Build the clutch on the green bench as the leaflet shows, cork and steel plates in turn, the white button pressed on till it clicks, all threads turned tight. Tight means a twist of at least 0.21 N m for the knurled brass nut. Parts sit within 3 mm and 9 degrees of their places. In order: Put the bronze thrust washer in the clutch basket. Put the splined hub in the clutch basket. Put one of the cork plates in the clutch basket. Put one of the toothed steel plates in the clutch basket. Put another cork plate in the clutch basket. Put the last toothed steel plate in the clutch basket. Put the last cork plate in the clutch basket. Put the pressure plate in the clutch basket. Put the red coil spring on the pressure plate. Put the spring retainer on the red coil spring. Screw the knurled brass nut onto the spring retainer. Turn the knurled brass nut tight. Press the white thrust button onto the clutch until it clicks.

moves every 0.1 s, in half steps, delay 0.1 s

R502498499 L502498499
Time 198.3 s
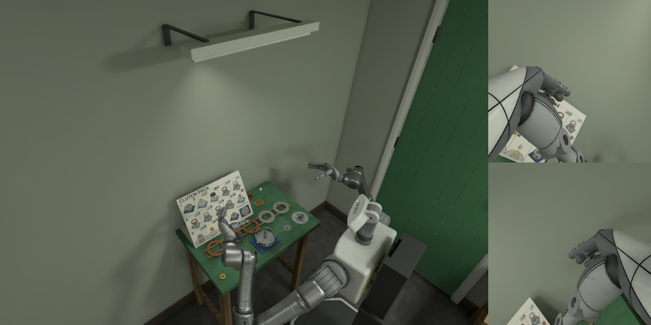C537 R598766582401502488488498599104t509490633i525612635m507613635r489613631e696839564 L487750483551514585583516447104t509510633i525388635m507387635r489387631e499823381

R502496499 L502496499
R502490499e498492501 L502490499e500492500
R502482499e499484498 L503482498e501484502
R503472498e499474498 L502472496e501474502
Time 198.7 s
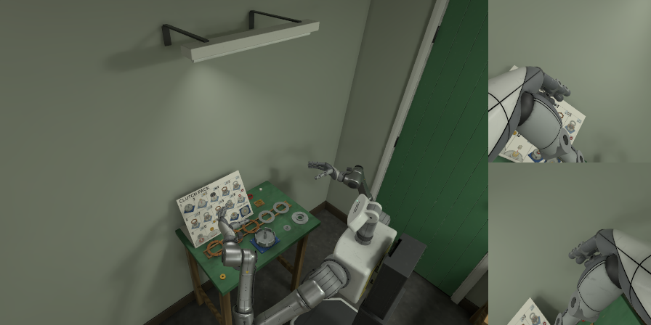C537 R598765582401502488488498599104t509490633i525612635m507613635r489613631e696839564 L487749483551514585583516447104t509510633i525388635m507387635r489387631e499822381

R503466498e499468498 L502464496e501466502
R502456499e498458501 L502456499e498458501
R502450499e498452504 L502450499e497452502
R502444499e497446511 L502442499e495446503
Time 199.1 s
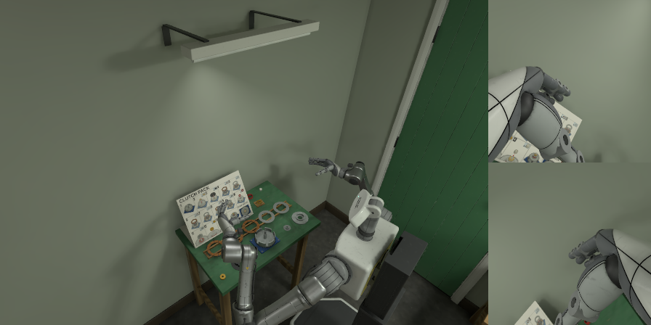C537 R598757582401502488488498599104t509490633i525612635m507613635r489613631e696832564 L487741483551514585583516447104t509510633i525388635m507387635r489387631e499815381

R502446499e496448509 L502444499e495448503
R501452497e498454504 L502452499e498454501
R502456496e499458498 L503458498e501460502
R503456498e499458498 L503456498e501458502
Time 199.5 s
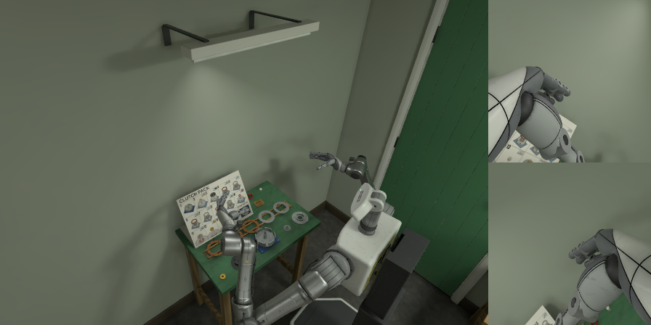C537 R598748582401502488488498599104t509490633i525612635m507613635r489613631e696821566 L487731483551515585583516447104t509510633i525388635m507387635r489387631e498805382

R502454499e498458501 L503454498e499456503
R502456499e497458499 L502456499e500458500
R502456499e500458500 L502456499e501456502
R503456498e499458498 L501456497e501458502
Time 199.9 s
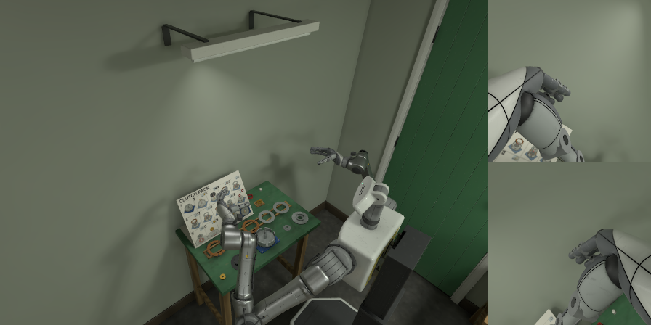C537 R598737582401502488488498599104t509490633i525612635m507613635r489613631e696812566 L487721483551515585583516447104t509510633i525388635m507387635r489387631e498796381

R503454498e498456501 L502454496e499456503
R502456499e498458501 L502456499e499458503
R502458499e498460501 L502456499e499458503
R502460499e499460498 L502458499e501460502
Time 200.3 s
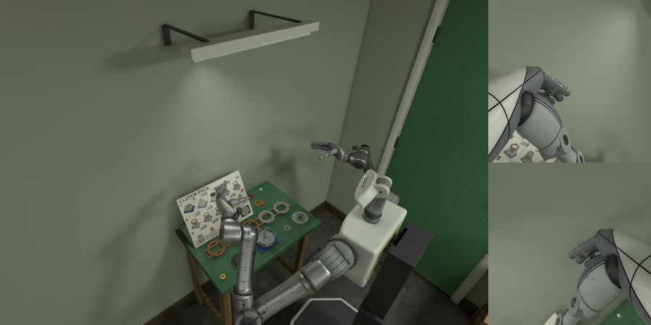C537 R598729582401502488488498599104t509490633i525612635m507613635r489613631e696803566 L487713483551515585583516447104t509510633i525388635m507387635r489387631e498787382

R502454499e498458501 L503454498e500456500
R502456496e497458499 L503456498e500458500
R502454496e498458501 L503454498e499456503
R502454499e498456501 L502454499e499456503
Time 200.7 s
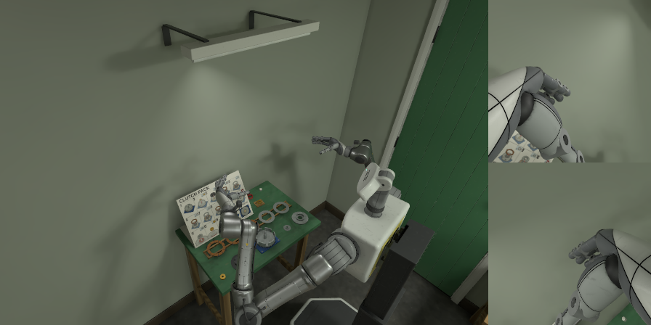C537 R598720582401502488488498599104t509490633i525612635m507613635r489613631e696794565 L487703483551515585583516447104t509510633i525388635m507387635r489387631e498778381

R502454499e498454501 L502454499e499456503
R502456499e500458500 L502456499e500458500
R503456498e499458498 L502456496e501458502
R503454498e497458499 L502454496e501456502
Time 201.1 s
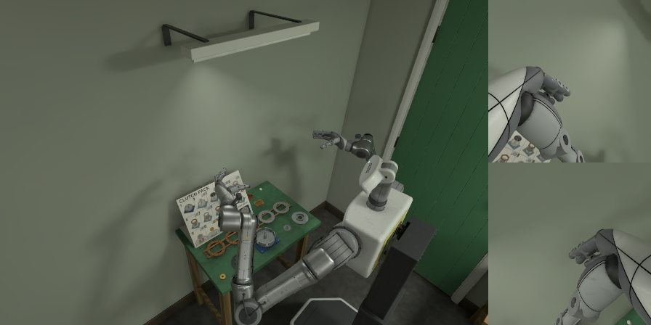C537 R598710582401502488488498599104t509490633i525612635m507613635r489613631e696785566 L487694483551514585583516447104t509510633i525388635m507387635r489387631e498769381

R503454498e497458499 L503454498e499456503
R502454499e498456501 L502454499e498456501
R502456499e500458500 L502456499e499458503
R502456499e498458501 L502456499e499456503
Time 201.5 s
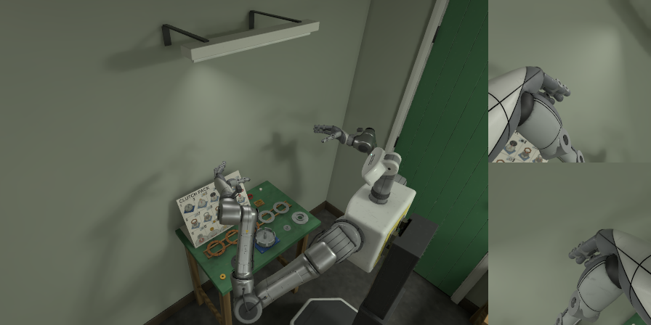C537 R598701582401502488488498599104t509490633i525612635m507613635r489613631e696776565 L486685483551515585583516447104t509510633i525388635m507387635r489387631e498760381

R503458498e499460498 L503458498e501460502
R503464498e500466493 L503462498e503464501
R502472496e501474490 L503472498e505472501
R501482497e499482494 L503480498e503482501
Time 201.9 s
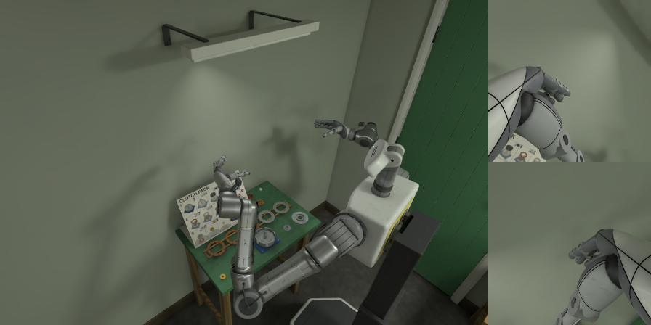C537 R598693582401502488488498599104t509490633i525612635m507613635r489613631e696768565 L487677483551514585583516447104t509510633i525388635m507387635r489387631e499751381

R502490499
hold
hold
hold
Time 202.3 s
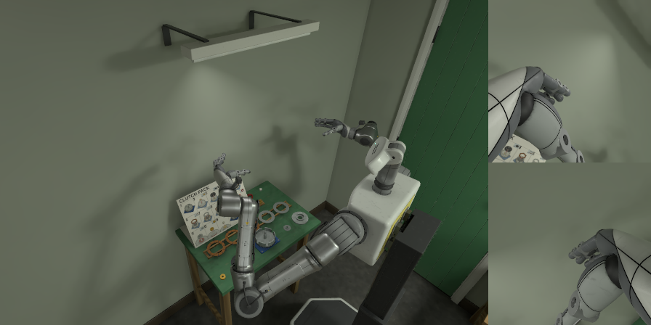C537 R598692582401503488488498599104t509490633i525612635m507613635r489613631e696765564 L487676483551514585583516447104t509510633i525388635m507387635r489387631e499749381

hold
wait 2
Lr499517501
Lr499546491
Li501500500r500565460
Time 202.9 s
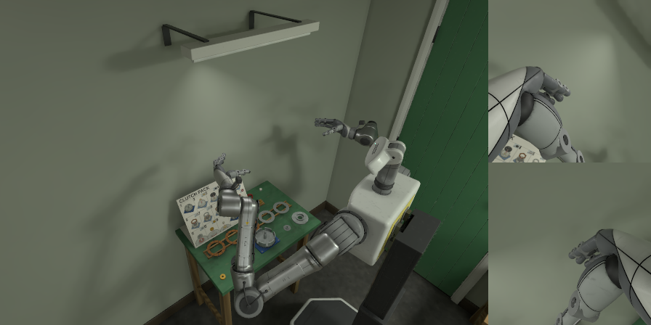C537 R598692582401502488488498599104t509490633i525612635m507613635r489613631e696765564 L487676483551514585583516447104t509510633i525388635m507387635r489388631e499749381

Lr501547443
Lr502519455
hold
Lr500500494
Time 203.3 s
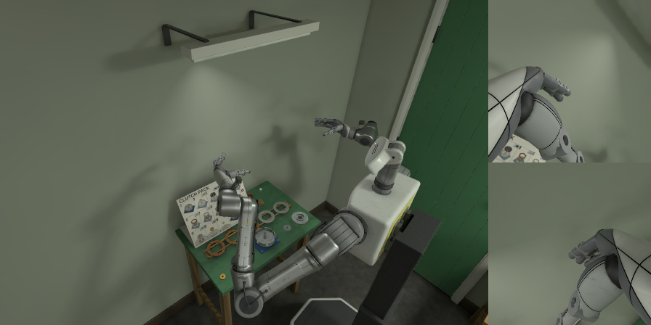C537 R598692582401502488488498599104t509490633i525612635m507613635r489613631e696765564 L487676483551514585583516447104t509510633i526388635m507387635r489457577e499749381

hold
Ri499500500m500496500
Ri497500500m499475496r499483501
Ri494500500m499446477r499454491
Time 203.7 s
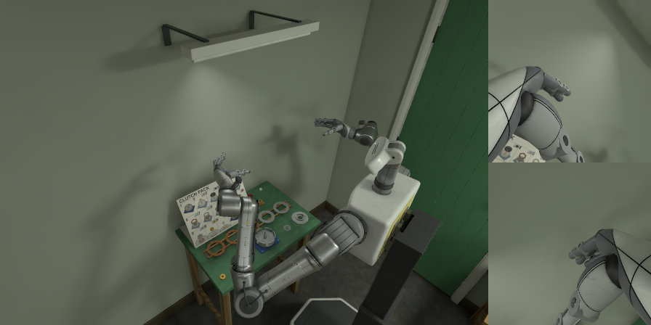C537 R598692582401502488488498599104t509490633i524612635m506609635r489612631e696765564 L487676483551514585583516447104t509510633i526388635m507387635r489457571e499749381

Ri493500499m500445458r500435460
Rm501468455r501453443
Rm501489474r502482455
hold
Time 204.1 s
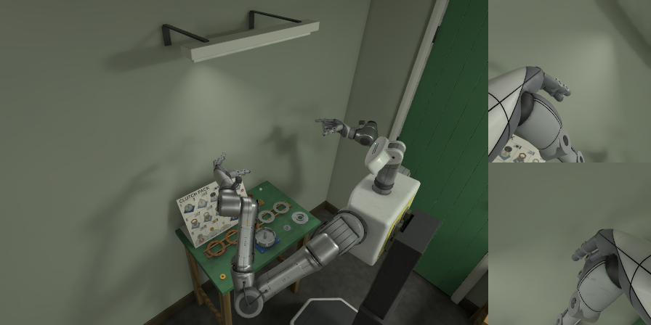C537 R598692582401502488488498599075t509490633i517612634m506549588r488543583e696765564 L487676483551514585583516447104t509510633i526388635m507387635r489457571e499749381

Rm500498494r500500494
Rr500500498
hold
Rm500500499
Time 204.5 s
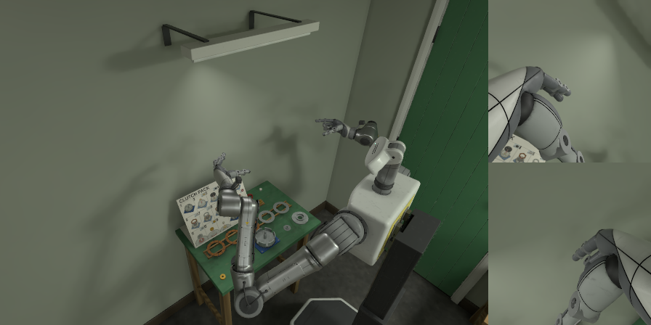C537 R598692582401502488488498599074t509490633i517612634m506547581r489543572e696765564 L487676483551514585583516447104t509510633i526388635m507387635r489457571e499749381

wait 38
R502498496
R498496492498496504500
R490494480489488509500e493504500
R480490468482478516500e490504499 L501498497
R475484455471468522500e487508498
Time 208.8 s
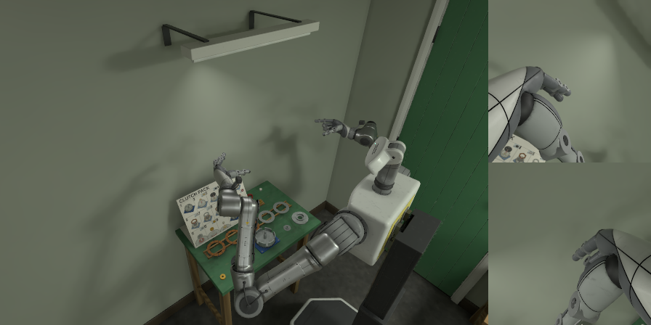C537 R597691580401499484484501599074t509490633i517612634m506547580r489543572e696766564 L487676483551515585583516447104t509510633i526388635m507387635r489457571e499749381

R472476442458458531500e479514496
R474466434446450538500e475516497
R479456435432442542500e471520494
R486448446418436546500e468520494
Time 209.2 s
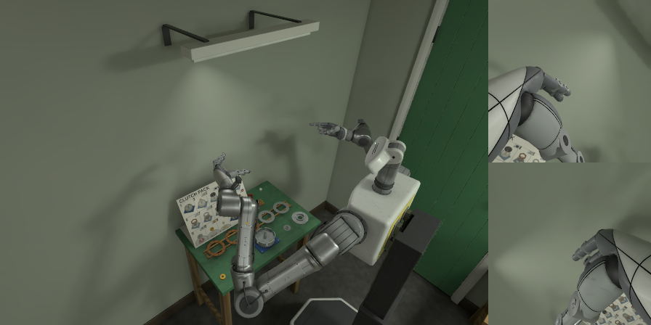C537 R591685568412472462456522587074t509490633i517612634m506547580r489543572e692768564 L487676483551514585583516447104t509510633i526388635m507387635r489457571e499749381

R494442464402430546500e463524492
R498444492385426547500e459526490
R496452528372422543500e452528487
R484474566360422539500e448528485
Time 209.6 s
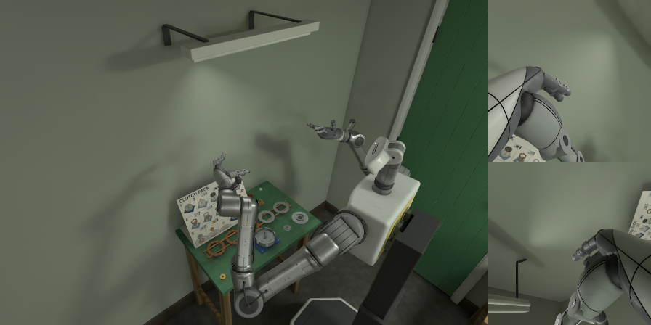C537 R590674560443427461419542541074t509490633i517612634m506547580r489543572e685771563 L486676483551514585583516447104t509510633i526388635m507387635r489457571e499749381

R461506601345422534500e443530483
R430552623335424526500e441530480
R396604625328426518500e443528479
R365660606325434509500e445524480
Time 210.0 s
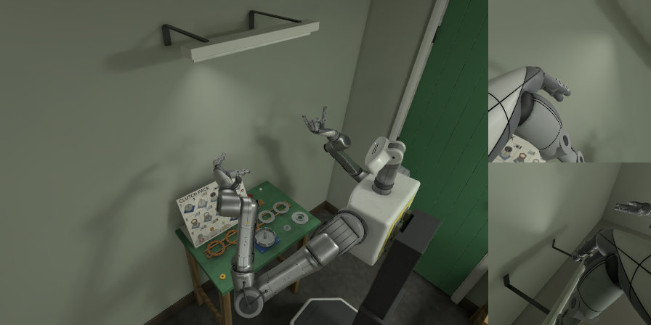C537 R585670579470410531412514455074t509490633i517612634m506547580r489543572e675776560 L487676483551515585583516447104t509510633i526388635m507387635r489457571e499749381

R345712572320442497500e450522479
R335756521322450485500e451518481
R348774466330462475500e456512485
R391746445350484470500e462498502
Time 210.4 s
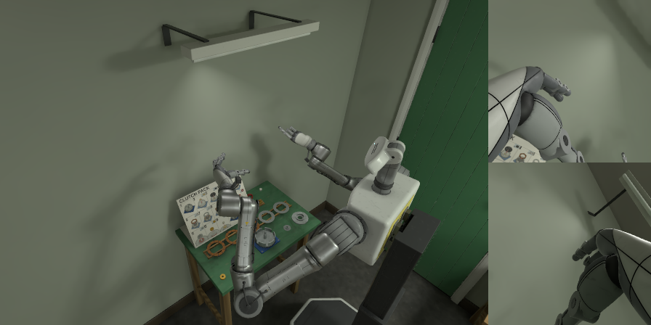C537 R550717601440503580439433457074t509490633i517612634m506547580r489543572e664781555 L486676483551515585583516447104t509510633i526388635m507387635r489457571e499749381

R440694452372506468500e469482522
R478654464391522468500e473474533
R501632471407532467500e476472533
R515618475424538467500e477474531 L505498501
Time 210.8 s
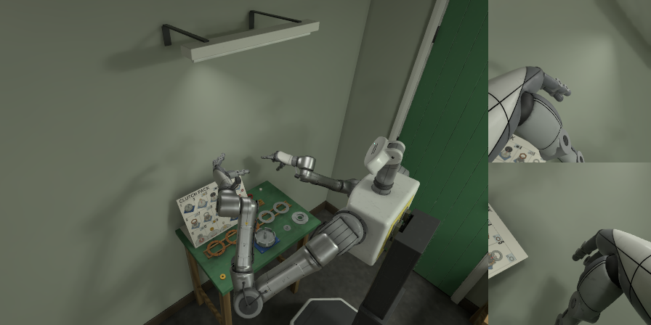C537 R534763589447575540427436524074t509490633i517612634m506547580r489543572e657781556 L486676482551514585583516447104t509510633i526388635m507387635r489457571e499749381

R522598475437542470500e476476526
R530584477450542472500e476478522
R533568482461540475500e479480520
R532552487470536478500e480482517
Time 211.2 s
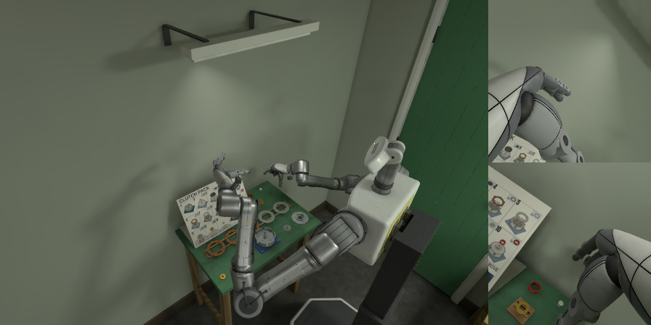C537 R538784584469594512430469564074t509490633i517612634m506547580r489543572e654776561 L486676483551514585583516447104t509510633i526388635m507387635r489457571e499749381

R530540491479530480500e482486513
R524528493486522485500e485490509
R517516494491514489500e490492506
R511508498494508494500e493494504
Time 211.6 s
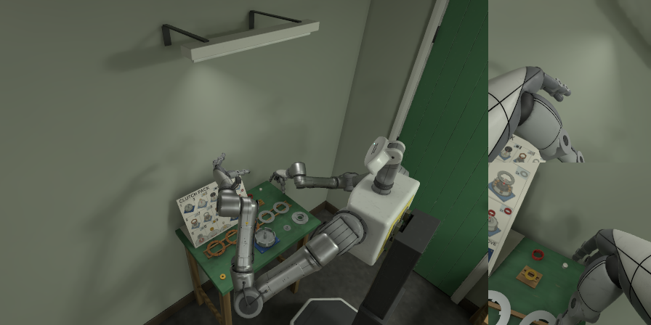C537 R545796581486599498447494584074t509490633i517612634m506547580r489543572e651774563 L486676483551514585583516447104t509510633i526388635m507387635r489457571e499749381

hold
hold
hold
hold
R503498498
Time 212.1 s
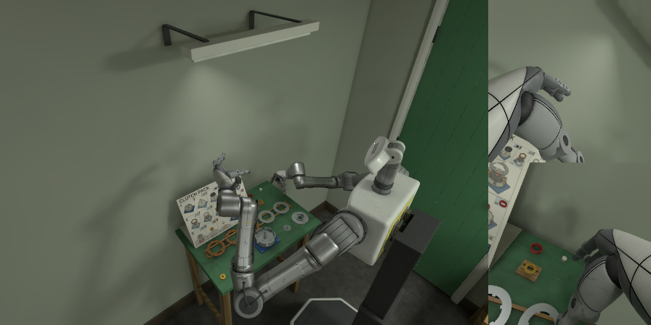C537 R546797580488599496449498586074t509490633i517612634m506547580r489543572e651773564 L486676483551514585583516447104t509510633i526388635m507387635r489457571e499749381

R503496498
R504496500
hold
R504498500
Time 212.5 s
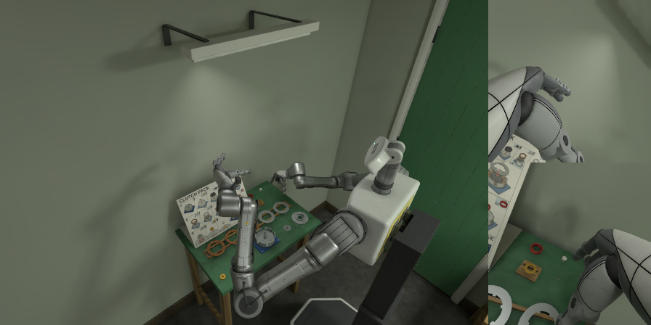C537 R546797580488599496449498586074t509490633i517612634m506547580r489543572e651773564 L486676483551514585583516447104t509510633i526388635m507387635r489457571e499749381

hold
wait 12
R489514505t501505501i500492502 L504522500495504508500t501495501i500503501m500503500
R474532511t501508501i499488502 L504550500491508515500t501492501i500507501m500506500
R457552517t502510500i500487501 L503572498486512520500t502490500i500510500m500509500
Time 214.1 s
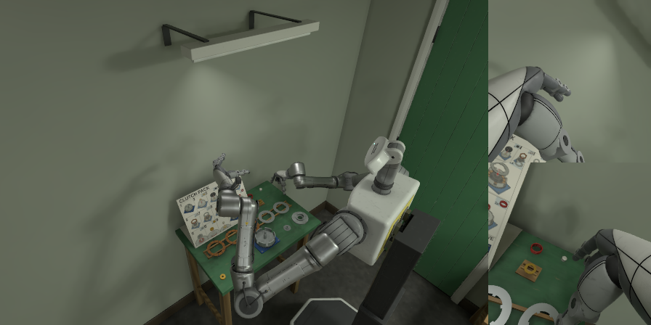C537 R546798580488599496449498586071t509491633i517610634m506547580r489543572e650774563 L486677483551516584583517446104t509509633i526388635m507388635r489457571e500749381

R445564522t502510500i500489499 L503580498484514524500t502491500i500510499m500510500
R438572521t502510499i500490495 L503592498483516527500t500499500i500499500m500502500
R439576523t502510496i500490492 L504600500481518530500t500487501i500505501m500508500r500499498e520524490
R439574523502500503500t502510492i500491490 L507604500479520531500t500498500i500504500m500503500r500499500
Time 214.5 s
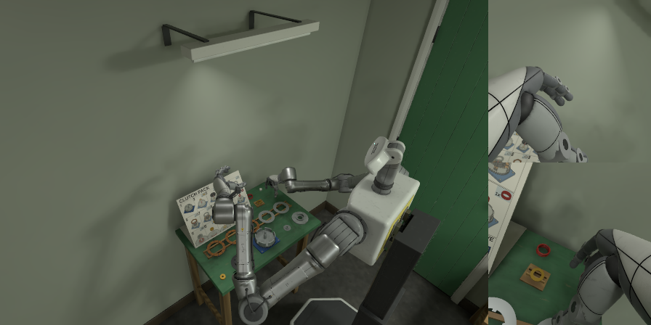C537 R535811584489599495449499586049t511505634i516593634m506547580r489543572e642775560 L486695482555533577574524437083t511498634i526399636m506398635r489457571e504753376

R444570523t503509490i500496495e439494481 L507604500479520531500i500502499m500503500
R455554518t502507493i500496496e447490486 L506604499481518530500t499503499i500497499m500501500
R470538512t501503496i500497498 L507604500479518531500t500491500i500502501m500505500r500500499
R485518507t500502499i500497499 L507604500479518531500t500501500i500502500m501500500r500501500
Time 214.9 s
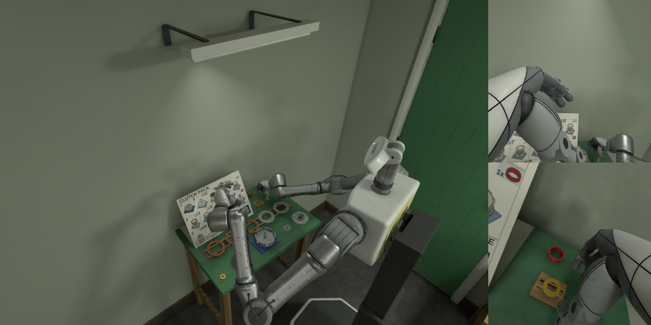C537 R522825589489599496449498586032t514518624i516584625m506547580r489543572e630773557 L487718482555555563558529424077t511495634i526401635m506402635r489456571e509758374

R497504502 L507604500479518531500m500498500
Rt500502500 L509604499479518531500
Rt500501502i501497499r500500499 L509602499479518531500m500499500
Rt500499500i500500499r500500499 L507604500479516531500e508514502
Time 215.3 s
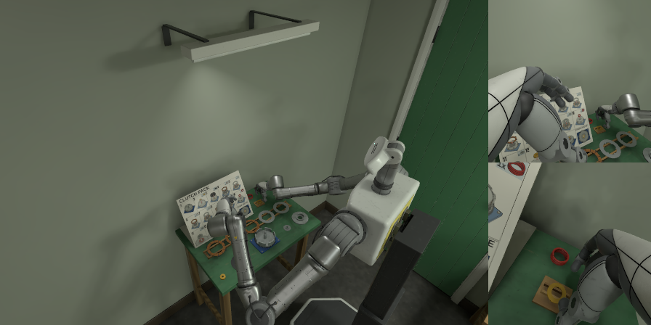C537 R520828590488599496449497586028t515519622i517581624m506547580r489543572e628773555 L487742481547575547541528413077t511495634i526403635m507402635r489457571e511760371

Rt500499500i500499500r499500500 L507606500481516530500
Rt500503499i500497500m500500499r500500499 L508606502481518530500
Rt500507499i501493499m500500496r500500497 L510604501479518531500
Rt500501499i500502500m500500501r500500501 L509604499480518533500
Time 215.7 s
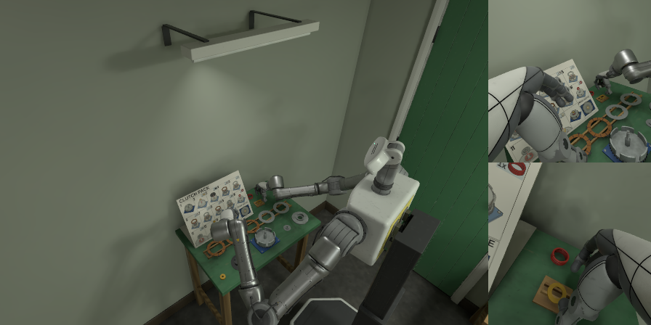C537 R520828590488599496449497586027t515520623i517579623m506547580r489544571e628774555 L488765480535589530524523406077t511496634i526403635m507402635r489457571e514763371

Rm500500502r500500502 L509606499480518533500
L509608499481516530500e515522512
L510610501481516530500e519528516
L510610501483514527500e521530515
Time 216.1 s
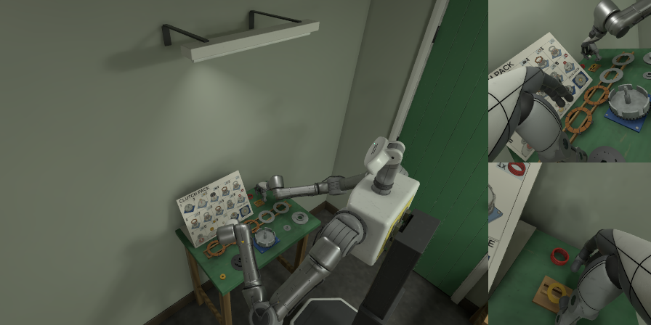C537 R520828590488599496449497586026t515521622i517580623m506547580r489544571e628773555 L488788480516598513507512401077t511496634i526403635m507402635r489457571e516766372

L511612498487512522500e524532513
L510612496491508515500e531536512
L507608496495504510500
L507588496
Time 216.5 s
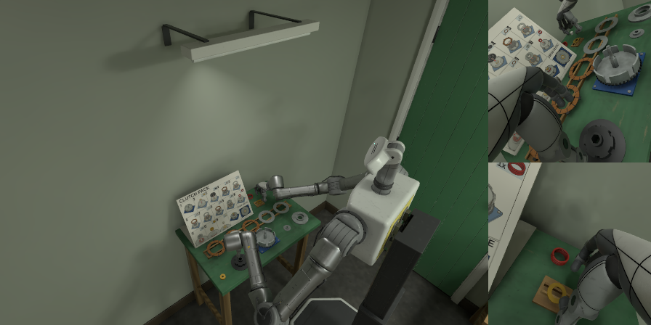C537 R520828590488599496449497586027t515521622i517580623m506547580r489544571e628774555 L489812479502600503497503400077t511496634i526403635m507402635r489457571e522772374

L506562499
L503530498
L504508500
hold
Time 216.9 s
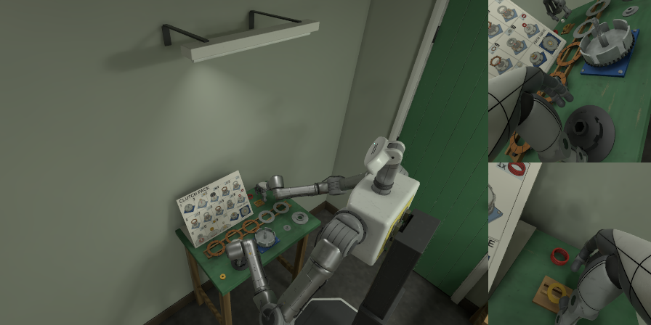C537 R520828590488599496449497586027t515521622i517580623m506547580r489544571e628773555 L489826478500600502496502400077t511496634i526403635m507402635r489457571e526776375

hold
hold
hold
L503496501
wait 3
R502516499
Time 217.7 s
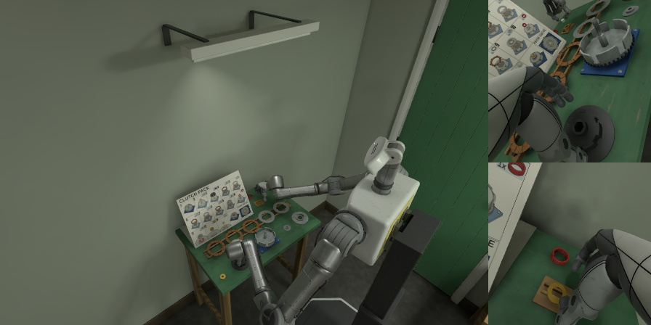C537 R520828590488599496449497586027t515521622i517580623m506547580r489544571e628773555 L489826478500600502496502400077t511496634i526403635m507402635r489457571e526776375

R501532497
R501538497502500499500
R501532497
R502522499
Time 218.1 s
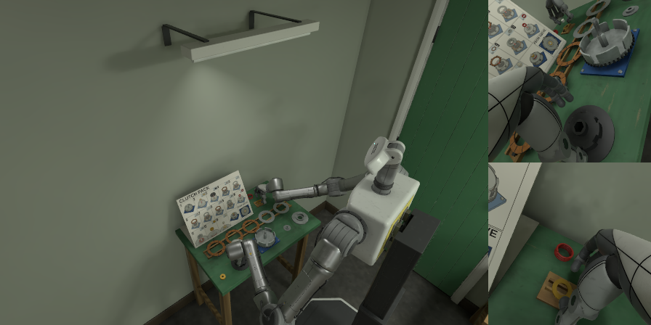C537 R520833589488599496449497586027t515521622i517580623m506547580r489544571e626775553 L489826478500600502497502400077t511496634i526403635m507402635r489457571e526776375

R502510499 L504496500
R503502501
hold
hold
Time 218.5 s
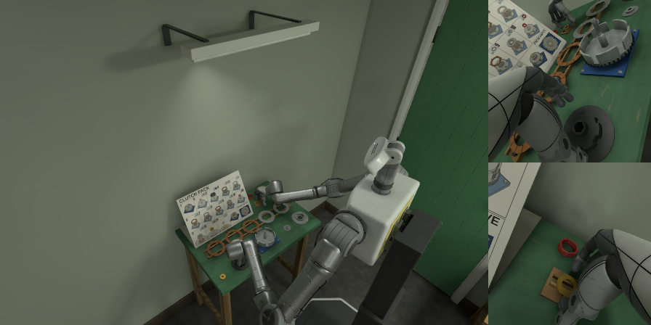C537 R519837589488599497449497586027t515521622i517580623m506547580r489544571e625775552 L490826478500600502497502400077t511496634i526403635m507402635r489457571e526776375

Rt500502500i500499500
Rt501505500i500496500
hold
Rt501504500i501496500 L503498501
Rt501504500i501496500
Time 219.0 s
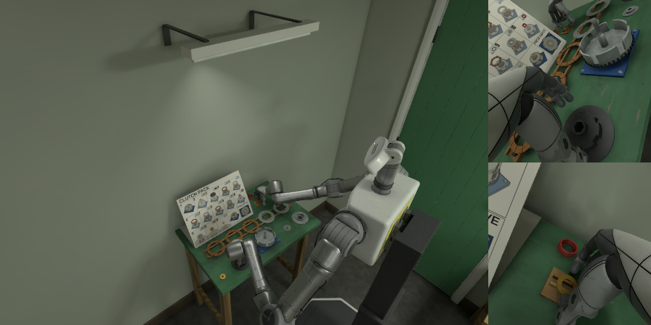C537 R519837589488599497449497586021t516525622i517577623m506547580r489544571e625775552 L490826478500600502497502400077t511496634i526403635m507402635r489457571e526776375

Ri500496500
Rt501504500i500496500
Rt500504500i500496500
Rt500500501i500499500
Rt500502499i500497499m500500498r500500498
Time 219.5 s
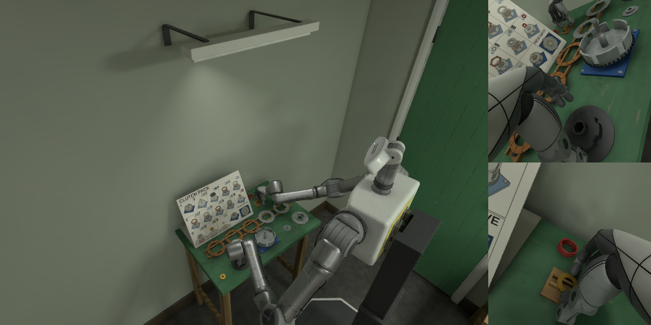C537 R519836589488599497449497586015t516529622i518573623m507547580r489544571e625775552 L490826479500600502496502400077t511496634i526403635m507402635r489457571e526776375

R502496499t500503499i501496499m500500496r500500497
R502476499t500505499i501495499r500500497
R503450498m500500497r500500497
R505418492t500504499i500496499m500500497r500500497e509482527
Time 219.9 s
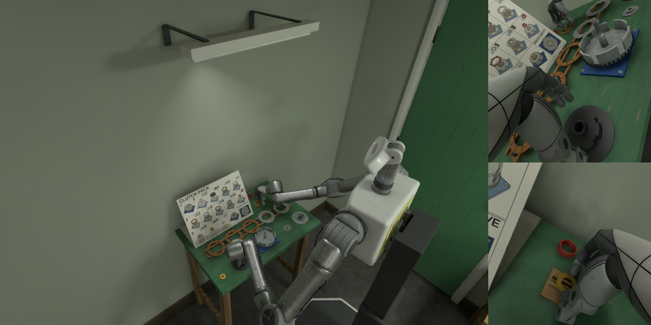C537 R519835589488599497449497586013t516530622i518571623m507547577r489544569e626775552 L490826479500600502497502400077t511496634i526403635m507402635r489457571e526776375

R505402481500496500500t500505499i500495498m500500497r500500497
R505408455500490500500i501495498m500500497r500501497
R507430423499486498500m500500497r500501497
R508460399499482498500m500500497
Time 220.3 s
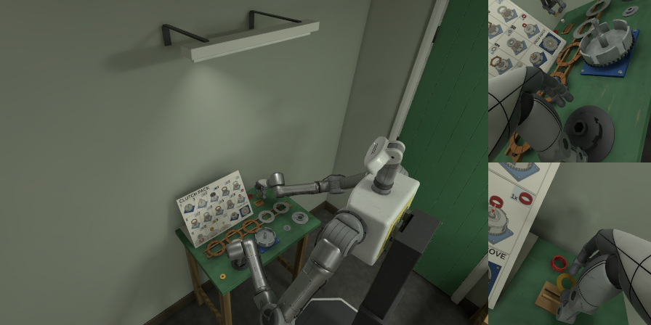C537 R520817585488599497447496585013t516530622i518571624m507547573r489544565e629773557 L490826479500600502497502400077t511496634i526403635m507402635r489457571e526776375

R508484387499480498500m500501498r500501498
R509500384497478499500e508520479
R509502384497478499500e504518479
R511504383499478498500e500518474
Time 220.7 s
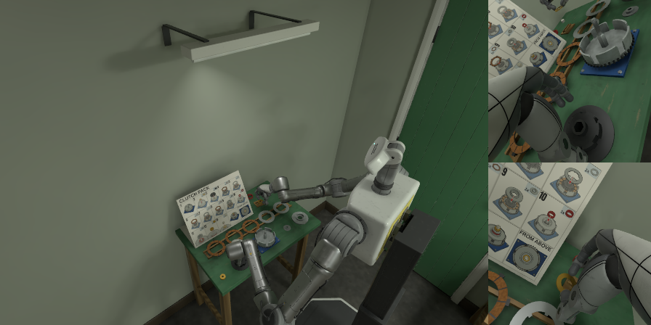C537 R521812563488599495436496577014t516530622i518571624m507548570r489545562e631777554 L490826478500600502497502400077t511496634i526403635m507402635r489457571e526776375

R508502383500478500500e496518470
R508500383500480500500e493518469
R509502384497480499500
R508502387497480499500
